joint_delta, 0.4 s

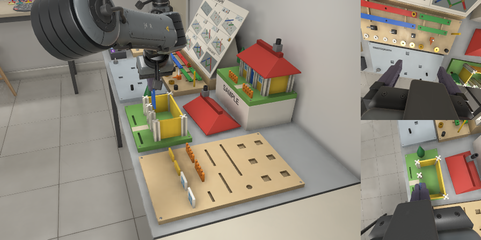R joints -16 46 -39 119 -45 -35 9, 170 -105 177, 0 50 -87, 100 0 0, 5. L joints -22 -1 5 117 6 -94 -11, 300 280 196, 0 0 -100, 0 -100 0, 94. Torso joints 686. Base. Camera 2 -941 611, 24 80 -55, 95 -30 -1

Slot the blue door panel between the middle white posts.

R506450468470530466465495 L500499501500500500499500
